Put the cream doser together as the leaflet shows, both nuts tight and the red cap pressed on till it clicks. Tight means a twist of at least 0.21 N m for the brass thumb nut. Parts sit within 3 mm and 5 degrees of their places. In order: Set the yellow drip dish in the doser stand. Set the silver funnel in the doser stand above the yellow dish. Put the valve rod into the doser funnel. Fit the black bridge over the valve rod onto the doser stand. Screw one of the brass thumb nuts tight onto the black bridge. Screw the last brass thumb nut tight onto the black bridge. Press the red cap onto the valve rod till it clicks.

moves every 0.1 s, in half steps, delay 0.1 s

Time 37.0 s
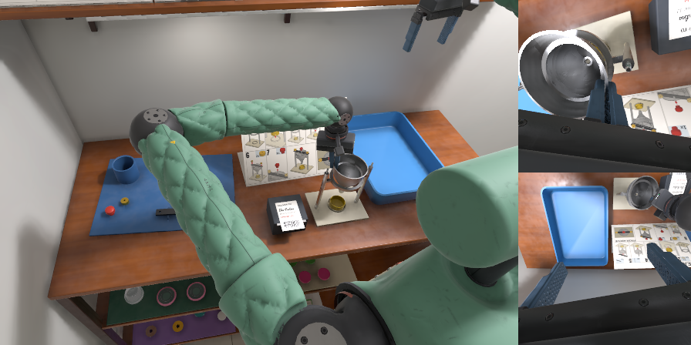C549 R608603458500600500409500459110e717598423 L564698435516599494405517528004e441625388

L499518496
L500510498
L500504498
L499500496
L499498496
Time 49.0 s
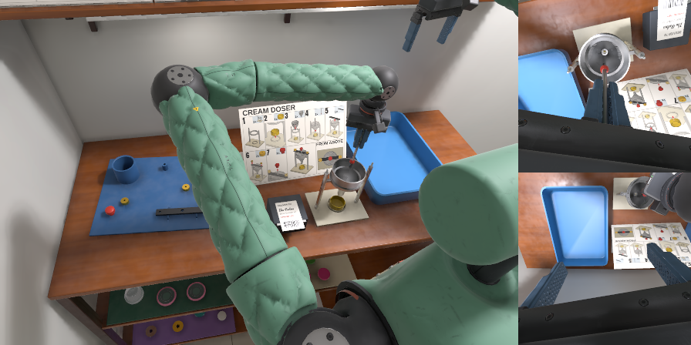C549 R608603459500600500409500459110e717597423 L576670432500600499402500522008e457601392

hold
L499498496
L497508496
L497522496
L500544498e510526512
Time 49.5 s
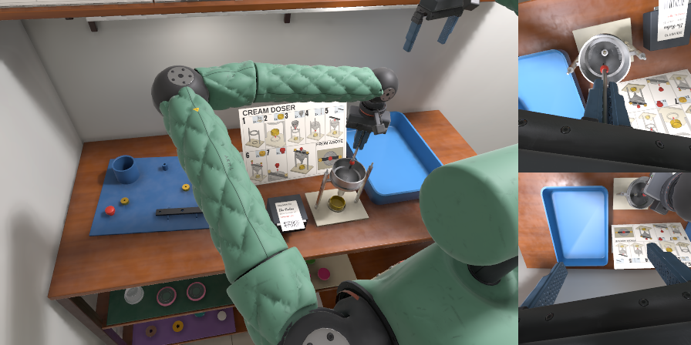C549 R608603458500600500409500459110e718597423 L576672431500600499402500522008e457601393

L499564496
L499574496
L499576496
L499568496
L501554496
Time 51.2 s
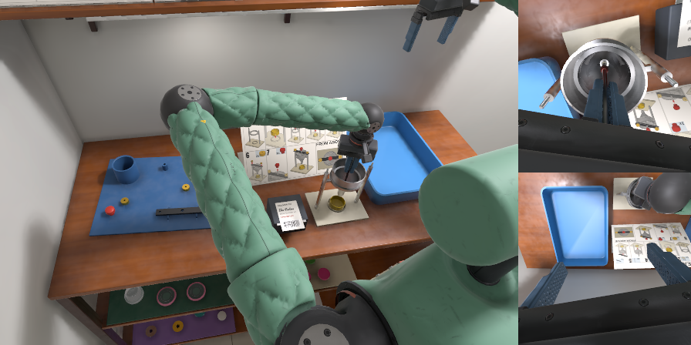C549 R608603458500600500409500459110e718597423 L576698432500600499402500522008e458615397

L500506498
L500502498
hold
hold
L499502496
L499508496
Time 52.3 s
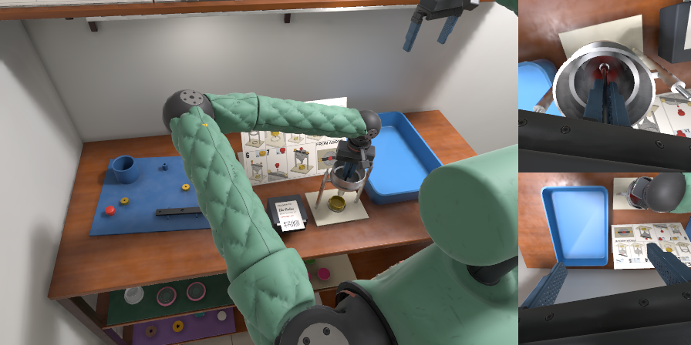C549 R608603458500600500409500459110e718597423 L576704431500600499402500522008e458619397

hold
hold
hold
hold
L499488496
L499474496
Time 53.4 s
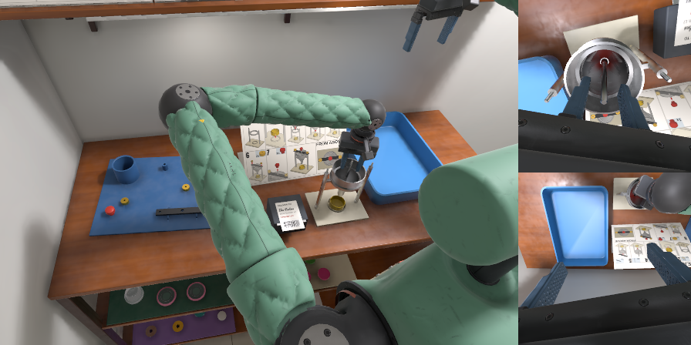C549 R608603458500600500409500459110e718597423 L576692431500600500402500522050e457612396

L481418495500506500500
L456434494500510500500
L433456492500516500500
L411478490498522500500e431508458
L396490489498526500500e426512451
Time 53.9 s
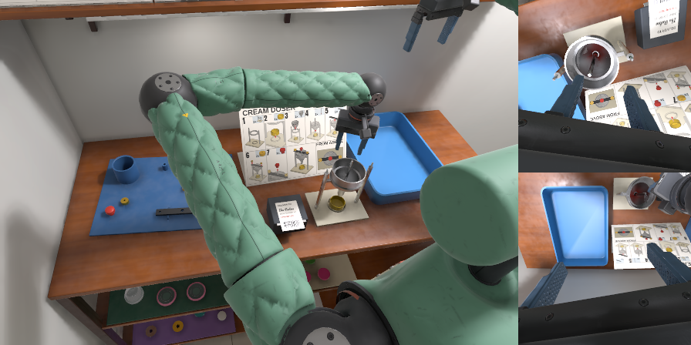C549 R608603458500600500409500459110e717597423 L567674431500600500405500530057e449604388

L392496488500526500500e423518445
L390498488500528502500e422522441
L392498488500528502500e425522439
L392500490500528500500e427528436
L392506490500526500500e431532436
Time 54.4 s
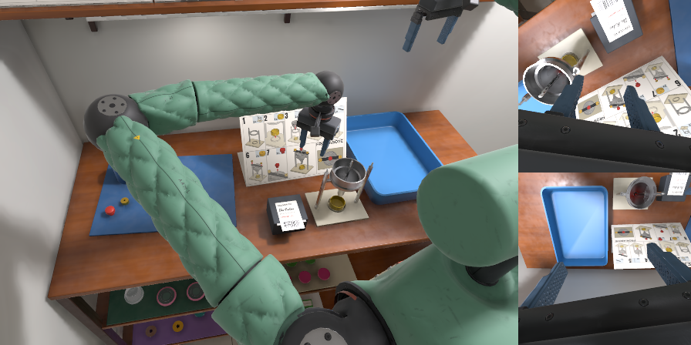C549 R608603458500600500409500459110e718598423 L539673428500600500415500553057e426606371

L394516489500526500500e440534438
L400532488500524502500e446534441
L406548489500524502500e451544446
L413558490500522500500e458546451
L415560491500520500500
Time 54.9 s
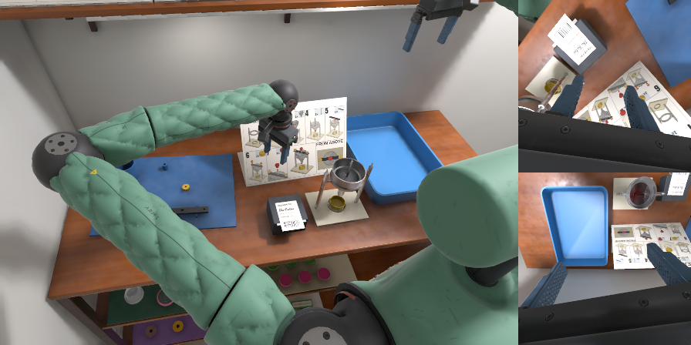C549 R608603458500600500409500459110e718598423 L511680426500600500431500572057e409615353

L413566490500522500500
L415564489500522502500
L413566490500522502500e473540454
L417564491500520500500e473534452
L415566489500520500500e475538452
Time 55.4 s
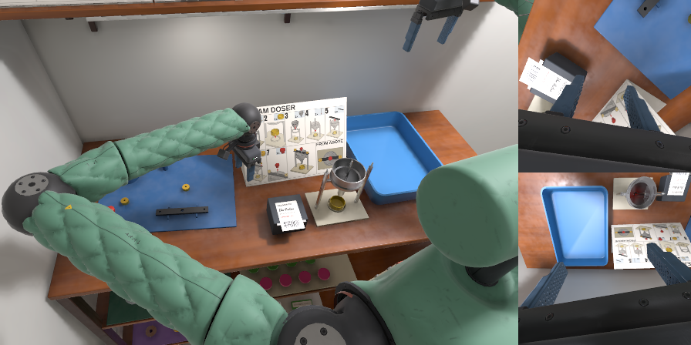C549 R608603458500600500409500459110e718598423 L488698424500600500447500585057e398626337

L415566489502522500500e479536455
L413568490502522500500
L415562491500520502500
L415564491500522502500
L417564491500522500500e488528466
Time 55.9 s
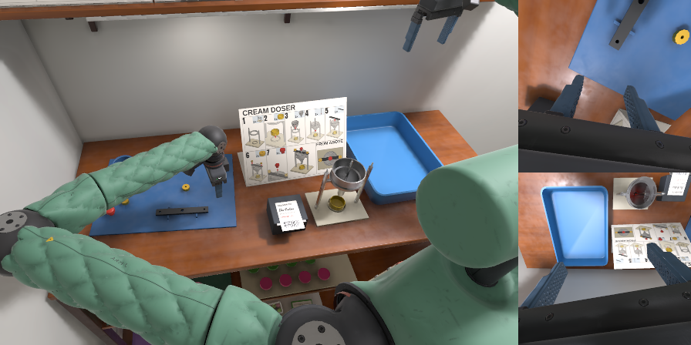C549 R608603458500600500409500459110e718598423 L465717423500600500465500594057e392635323

L413568490500522500500e490526467
L415564489502520500500e493526473
L423558490502518502500
L437550491500516502500
L454532494500512500500
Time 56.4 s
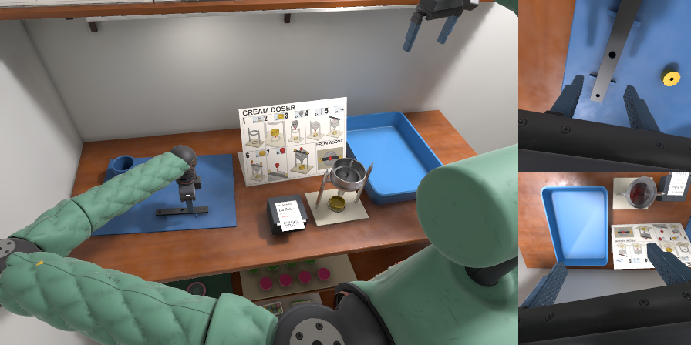C549 R608603458500600500409500459110e718598423 L442735420500600500484500599057e388641312

L473518497500506500500
L487506498
hold
hold
hold
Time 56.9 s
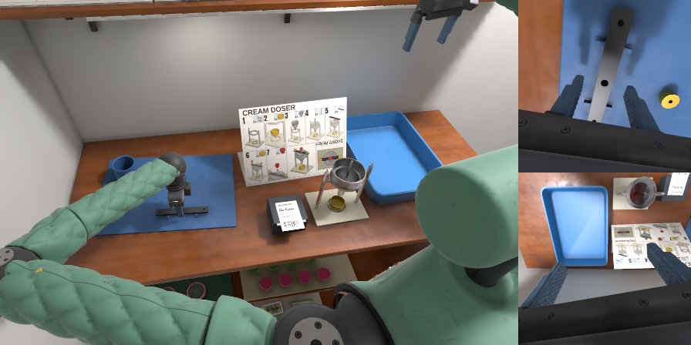C549 R608603458500600500409500459110e718598423 L435740420500600500490500599057e388643310

hold
hold
hold
L502498500
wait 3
L500502498502502500500
L500508498
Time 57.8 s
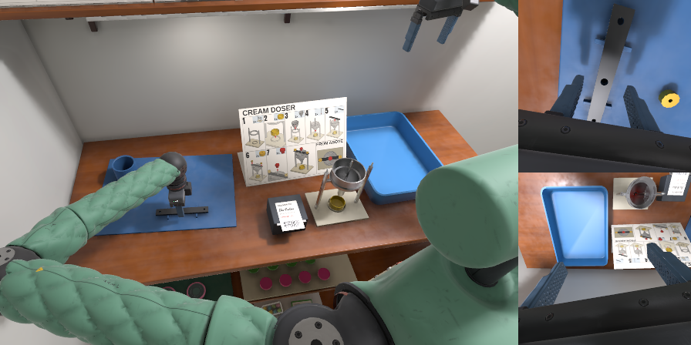C549 R608603458500600500409500459110e718598423 L435740420500600500490500599057e388644310

L499516496
L499520496
L500516498
L502508498
hold
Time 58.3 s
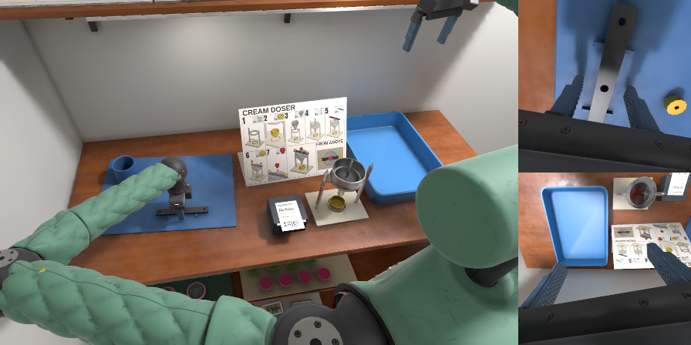C549 R608603458500600500409500459110e718598423 L435745420500600500490500600057e388646310

L500498498
L500496498500500500460
L500498498500500500460
L500498498500500500460
L500498498500500500460
L500496498500500500476
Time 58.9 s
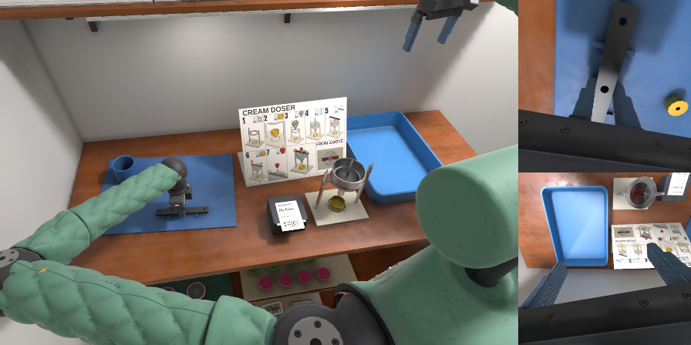C549 R608603458500600500409500459110e718598423 L435745420500600500490500600024e388646311

hold
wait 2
L502490498
L504480499e503488514
L514462497e503484514
L528448497e502486512
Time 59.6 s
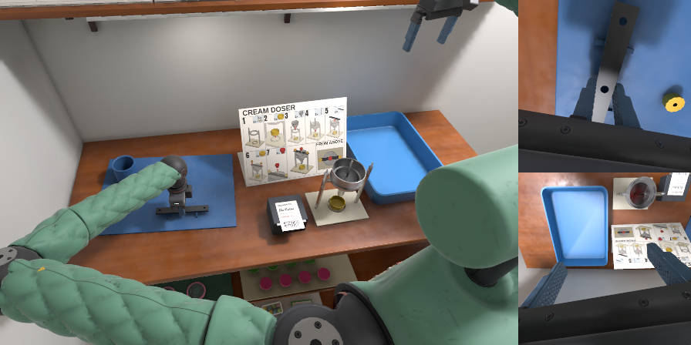C549 R608603458500600500409500459110e718598423 L436744420500600500490500600024e388644311

L546438497e503482518
L565432498500498500500
L577430498
L581430497
L583430497500498500500
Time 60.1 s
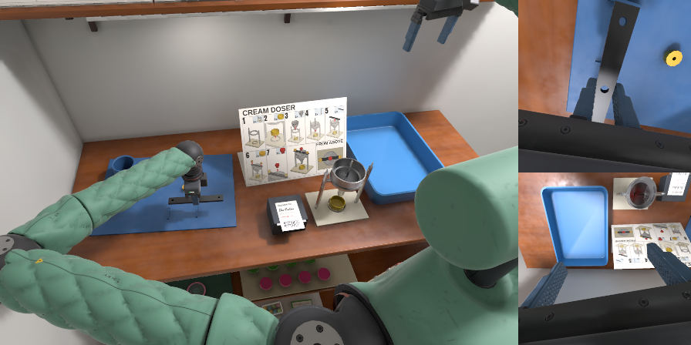C549 R608603458500600500409500459110e718598423 L449728420500600501489499599024e389639314

L583432497e515472548
L585430496500498498500e518470552
L581432497e520472553
L582432495498498500500
L581428497500498500500
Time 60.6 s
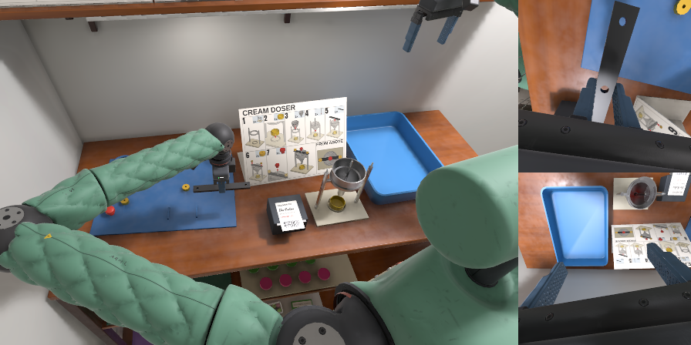C549 R608603458500600500409500459110e718598423 L474707420500600500488500599024e392631324

L580432495
L582430495500498498500e529468558
L583430497e534464563
L583430497500498500500e536464562
L582432495500498500500e538468562
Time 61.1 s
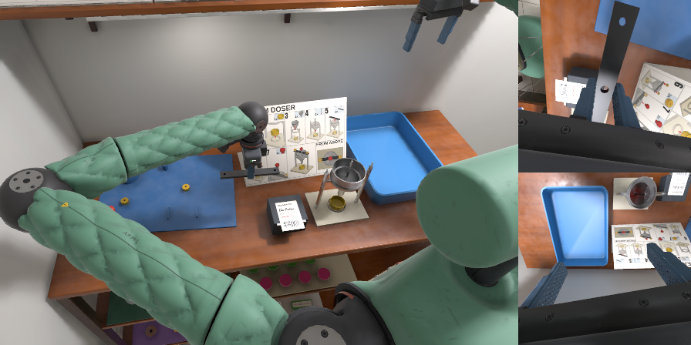C549 R608603458500600500409500459110e718598423 L495691419500600500486500599024e399621338

L580434495e540468560
L585436496500498498500e547468565
L589446496e551468566
L593462497500498500500e556474571
L595478497500498500500e561484574
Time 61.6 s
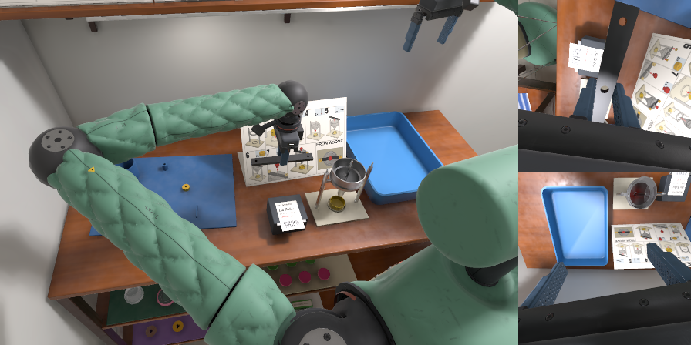C549 R608603458500600500409500459110e718598423 L521673419500600500484500599024e411610354

L601488495e565492577
L605494495500498498500e574490578
L603498495e577494575
L607498494502498500500
L603498495502496500500
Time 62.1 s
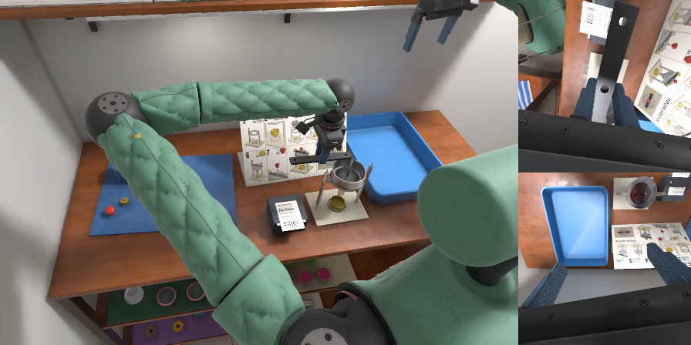C549 R608603459500600500409500459110e718598423 L549672419500600499482500598024e429605374

L601498495
L586504494e573502554
L568508495500498498500
L542508496
L520508496
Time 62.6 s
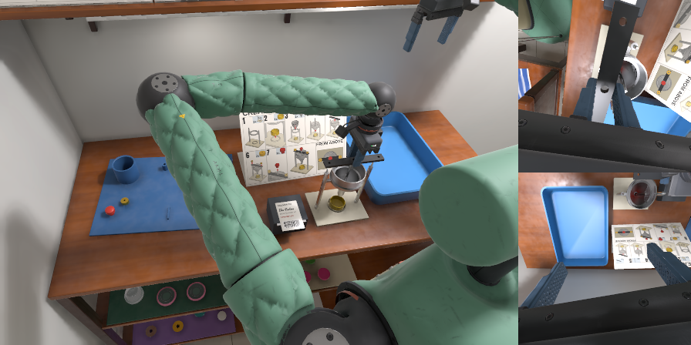C549 R608603459500600500409500459110e718597423 L571673418500600500480500598024e450603389

L507504497
hold
hold
hold
L501502504
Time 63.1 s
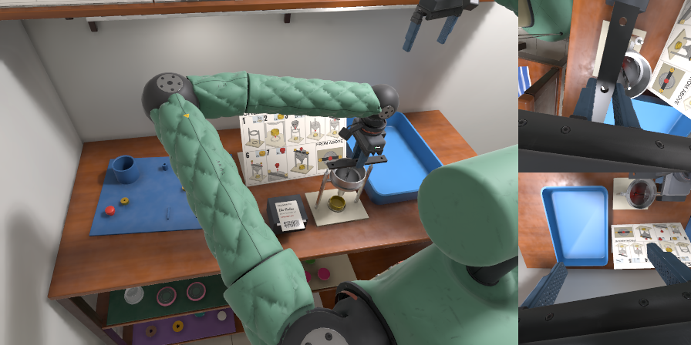C549 R608603458500600500409500459110e718597423 L574674418500600500480500598024e452604391

L503506514
L503514528
L505520538
L506524542
L507526539
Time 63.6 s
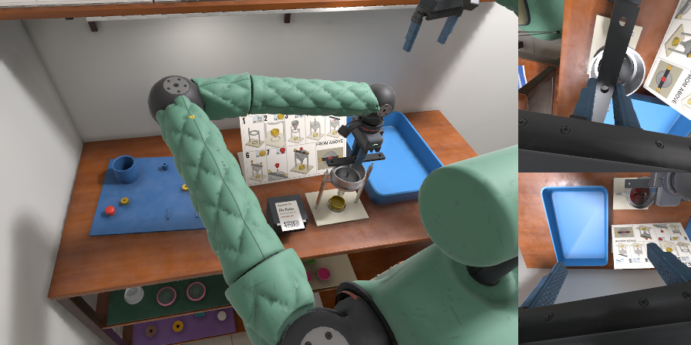C549 R608603458500600500409500459110e718597423 L575678424500600499480501598024e454607393

L505524528e519518515
L501520516e512514510
L499514504
L500510498502500500500
hold
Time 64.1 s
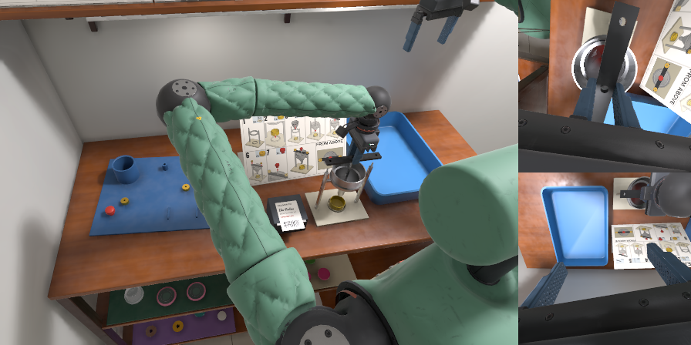C549 R608603458500600500409500459110e718597423 L576685432500600500480500598024e457611395

hold
hold
L499500496
L499502496
L497504496
L497506496
